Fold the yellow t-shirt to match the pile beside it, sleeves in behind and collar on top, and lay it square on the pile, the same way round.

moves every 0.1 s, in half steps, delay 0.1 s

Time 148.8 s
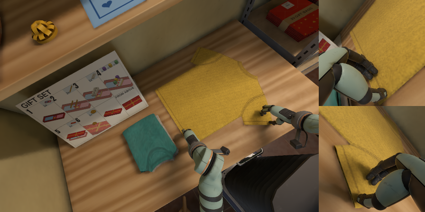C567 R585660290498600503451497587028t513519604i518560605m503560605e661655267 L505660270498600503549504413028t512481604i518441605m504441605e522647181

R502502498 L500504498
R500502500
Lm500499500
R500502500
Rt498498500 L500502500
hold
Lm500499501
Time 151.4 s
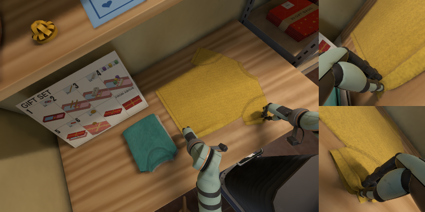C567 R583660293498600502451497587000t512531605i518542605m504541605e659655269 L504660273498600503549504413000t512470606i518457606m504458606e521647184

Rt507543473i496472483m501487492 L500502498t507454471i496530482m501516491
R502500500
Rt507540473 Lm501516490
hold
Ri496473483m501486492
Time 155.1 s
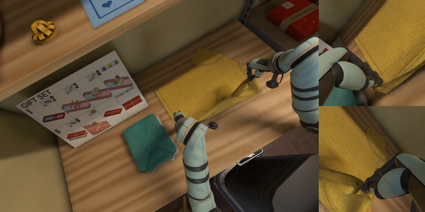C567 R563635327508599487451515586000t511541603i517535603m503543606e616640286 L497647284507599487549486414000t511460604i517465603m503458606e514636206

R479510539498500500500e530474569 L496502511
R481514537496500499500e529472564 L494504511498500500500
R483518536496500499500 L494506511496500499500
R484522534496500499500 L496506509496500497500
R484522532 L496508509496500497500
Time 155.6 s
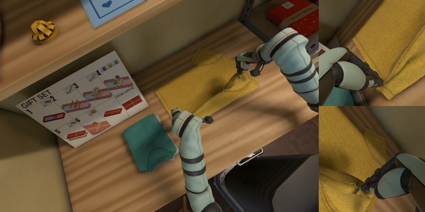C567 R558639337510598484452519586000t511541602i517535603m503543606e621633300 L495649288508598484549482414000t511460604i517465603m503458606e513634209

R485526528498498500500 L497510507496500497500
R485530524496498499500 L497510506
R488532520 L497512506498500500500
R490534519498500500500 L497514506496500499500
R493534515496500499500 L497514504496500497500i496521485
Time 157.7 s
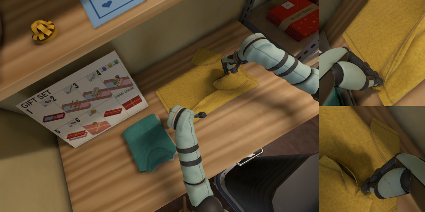C567 R553656347513597478452526584000t511541602i517534603m503543606e622630304 L493657291512597478548475416000t511460604i518465603m503458606e513633212

R503508496498502500500 L503504496498500500500
hold
hold
R500498498 L500498498
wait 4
R500496500t508532477 L502496500
R500496502t506523486i498489493m502489493 L500496502t506474484i497513492m501510493
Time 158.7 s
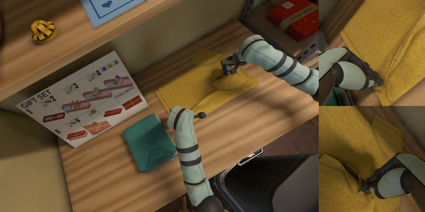C567 R553658347513596477453526584000t511542602i517534602m503544606e622630304 L494658290512596477548474416000t511459604i518465603m503458606e513633212

R499496504t503500498i501507501m501503497 L499496504t503498497i500496500m501495498
R499496504502500500500t502481502i501522503m501513498 L499496504t501518501i501480502m500484500
R500496502t502475503i501521503m501514499 L500496502502500500500t500524501i500479502m498483499
R500496502t503471504i501519503m501514500 L500496502t502528502i501482502m498486499
R500496502t502484501i500512501m501507500 L498496502t502516501i499488501m499493499
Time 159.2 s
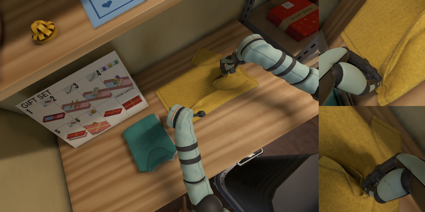C567 R552658348513597478453526584014t512527604i518551605m503556605e621629305 L493658292512597477548474416016t512473604i519448605m504443606e513632213

R500496502t500496500i499506500m500502500 L499496504t500504500m500499500
R499494504i499503500 L499496504
R499494504 L500496502m501502500
R498496502 L500496502
R498496502t500501500 L500496502t500499500m500501500
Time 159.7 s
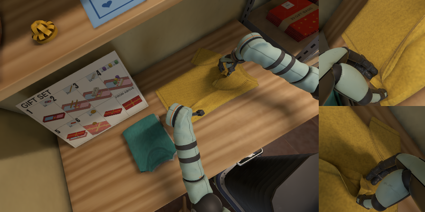C567 R551658349513597478453526584029t512518604i518560605m503560605e620628305 L492658293512597478548474416029t513482604i518440605m504440605e513631214

hold
hold
hold
R499494504 L497494506
R496492511 L494490511500500498500
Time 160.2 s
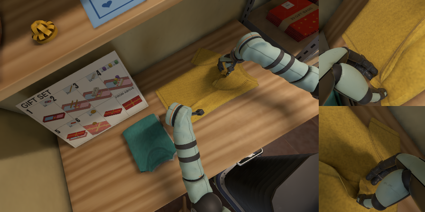C567 R551657350513597478453526584028t513519604i518560605m503560605e620627306 L492658294512597478548474416028t513481604i518440605m503440605e513630215

R493490515 L493488515
R493488517 L491488517502500500500
R492488519506500503500 L490488521506500503500
R488486520509500506500 L490488522509500506500
R488486520509500506500 L488486520511500506500
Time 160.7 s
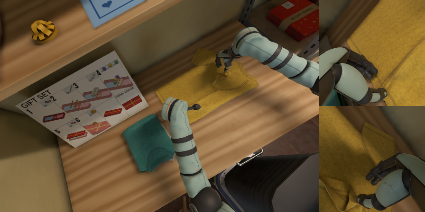C567 R548655356511597481452522585028t513519604i518560605m503560605e618623308 L489655300511597481548478415028t513481604i518440605m503440605e512626219

R490486519509500506500 L488484520511500506500
R491482517511500506500 L488482520509500506500
R491480517511500506500 L490480519509500506500
R491476517509500506500 L491478517511500506500
R491474515509500506500 L491474517511500506500
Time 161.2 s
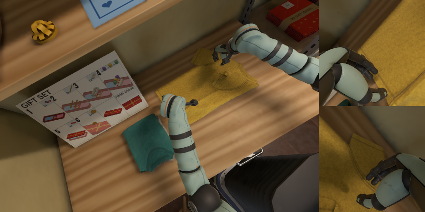C567 R544650362506599490451511587028t513519604i518560605m503560605e617620310 L485651306506599491549489413028t513481604i518440605m503440605e511624220

R494472513511500506500 L491470515509500506500
R494470511509500506500 L494470513509500506500
R494470509509500506500 L496470511509500506500
R497470507509500504500 L496470511507500505500
R497470506507500503500 L496470509507500503500
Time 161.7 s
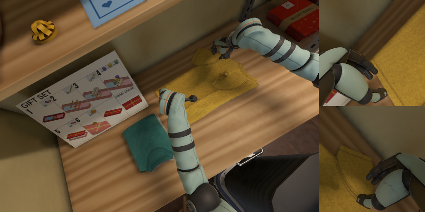C567 R542643366501600499451501587028t513519604i518560605m503560605e617618311 L483643311501600499549498413028t513481604i518440605m503440605e510621222

R497472506506500503500 L497470506507500503500
R497474504506500503500 L499472504506500503500
R500478502506500503500 L500476502506500503500
R502486500 L500486500
L502494498
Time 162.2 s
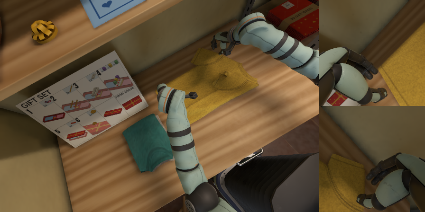C567 R541638367499600503451497587028t513519604i518560605m503560605e617616312 L482638312499600503549503413028t513481604i518440605m503440605e509620222

hold
hold
hold
L502496498e483482495
Le466468488
Le462462485
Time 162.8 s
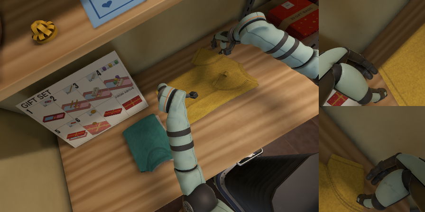C567 R541638367499600503451497587028t513519604i518560605m503560605e617616312 L482638312498600503549504413028t513481604i518440605m503440605e505617220

Le464460487
Le475468491
hold
hold
hold
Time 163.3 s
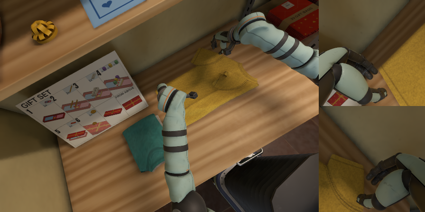C567 R541638367499600503451497587028t513519604i518560605m503560605e617616312 L482638312499600503549503413028t513481604i518440605m503440605e500611218

Re504492509
Re514480521
Re518470526 L500496498
R502494498e519464528
Re518462526
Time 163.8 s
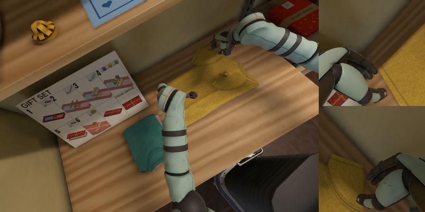C567 R541638367499600503451497587028t513519604i518560605m503560605e621611317 L482638312499600503549503413028t513481604i518440605m503440605e500611218

hold
R502496498
hold
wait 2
R503494496 L502494498
Re499500506 Le497504506
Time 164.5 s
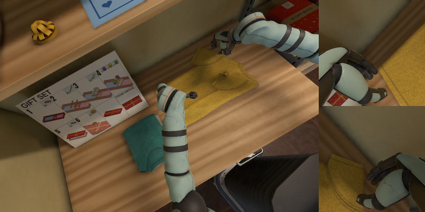C567 R541638367499600503451497587028t513519604i518560605m503560605e622608319 L482638312499600503549503413028t513481604i518440605m503440605e500611218

Re498506510 Le493510507
R500494500e496516511 L502496498e491516506
R500492500e494520511 Le490518508
Re495526513 Le488522510
Re493528517 L500492498e486526512
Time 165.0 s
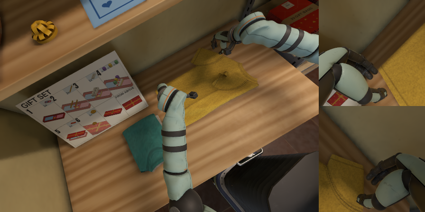C567 R541638367499600503451497587028t513519604i518560605m503560605e623613323 L482638312499600503549503413028t513481604i518440605m503440605e497616219

Re492532519 Le483530513
R500492498e490534519 L502492498e483530515
Re488534518 Le481530517
Re488534520 Le482530519
Re486534520 Le482532519
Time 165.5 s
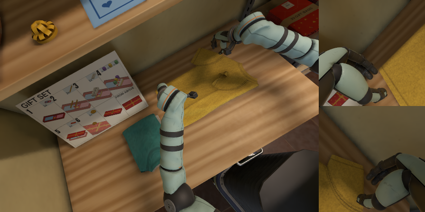C567 R541638367499600503451497587028t513519604i518560605m503560605e621623328 L482638312499600503549504413028t513481604i518440605m503440605e491625222

R503494496500500500500e484536519 Le482530519
R503496496e484534519 Le482528519
Re485530517 L500496498e484526519
R500496498e483526515 L502496498e486524520
R502496498e485524514 Le488520518
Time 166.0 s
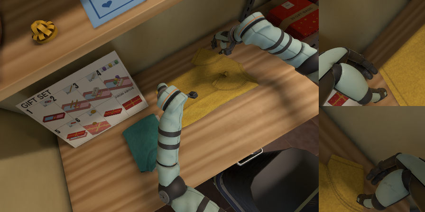C567 R541638367499600503451497587028t513519604i518560605m503560605e617632334 L482638312499600503549504413028t513481604i518440605m503440605e486633227

R502498498e488520512 L503498496e489518514
Re488516508 L502500498e492514513
Le496510509
R503500496
R503500496
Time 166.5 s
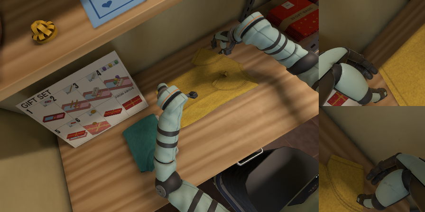C567 R541638367499600503451497587028t513519604i518560605m503560605e615635336 L482638312499600503549504413028t513481604i518440605m503440605e484635229

hold
hold
L500500498
R500498498
R500498502 L500500502
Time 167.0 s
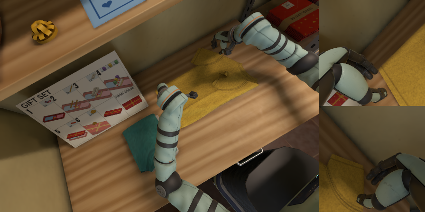C567 R541638367499600503451497587028t513519604i518560605m503560605e615635336 L482638312499600503549503413028t513481604i518440605m503440605e484635229

R494502511 L494504509
R490508521 L489508516
R487512526 L485512524
R484514530 L483514527
R482516531 L483518527
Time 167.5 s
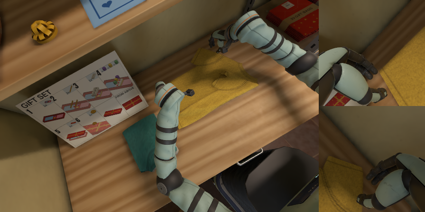C567 R538641373499600503451497587028t513519604i518560605m503560605e613634335 L479641317499600503549503413028t513481604i518440605m503440605e486636232

R482518533 L483522527
R484522532502500502500 L485524528
R484524530 L485524526502498502500
R484526530 L485526524
R485526526 L488526522
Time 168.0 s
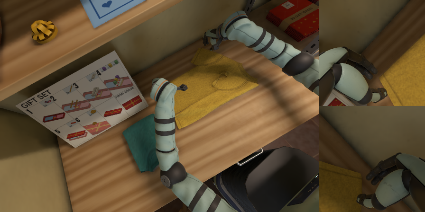C567 R533647382499600503451497587028t513519604i518560605m503560605e609633334 L474648325498600503549503413028t513481604i518440605m503440605e489636237

R488528522 L490528519
R490526519 L491526515500500500500
R494522513 L494522511
R494516509 L497516507
R497508504
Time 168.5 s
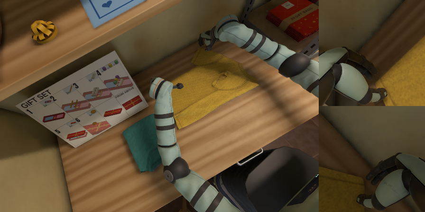C567 R530655388498600503451497587028t513519604i518560605m503560605e605633333 L471655331499600503549503413028t513481604i518440605m503440605e491637239

L500500498
hold
hold
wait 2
R503496494
hold
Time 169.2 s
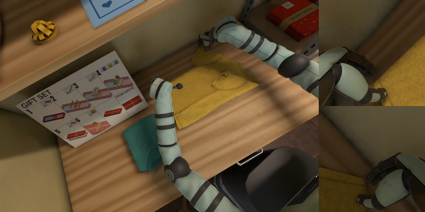C567 R529656389498600503451496587028t513519604i518560605m503560605e605633333 L471656331498600503549503413028t513481604i518440605m503440605e491637239

hold
R503504496 L503502496
R503510496500498500500 L503508496
R501512496 L503510496
R501510496 L503510496
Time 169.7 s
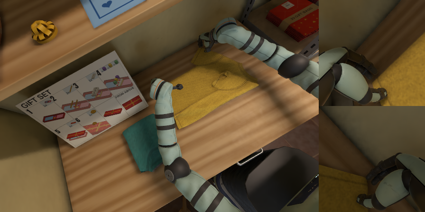C567 R529658388498600503450496587028t513519604i518560605m503560605e606634332 L471658331498600503549503413028t513481604i518440605m503440605e492639239

R503506496
R503500496
R503496496
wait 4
L501496496
hold
hold
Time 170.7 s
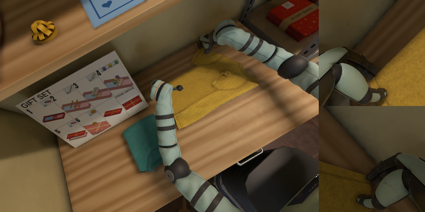C567 R529659388498600503450496587028t513519604i518560605m503560605e606635332 L471659330498600503549503413028t513481604i518440605m503440605e491639238

hold
R503498496 L502498498
R503500496 L502500498
R503502496 L503502496
R502502498 L501504496
R502502498 L500504498
L502502498
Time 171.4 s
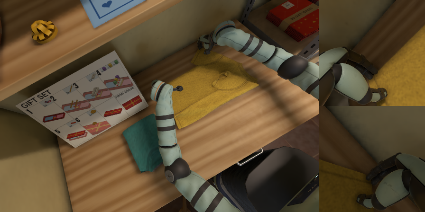C567 R529660388498600503450496587028t513519604i518560605m503560605e606635332 L471660330498600503549503413028t513481604i518440605m503440605e492640238

L502502498
R500502498
hold
L500504498t500501501
R502502498
hold
Rt501499501 L500504500
hold
Rt500498501
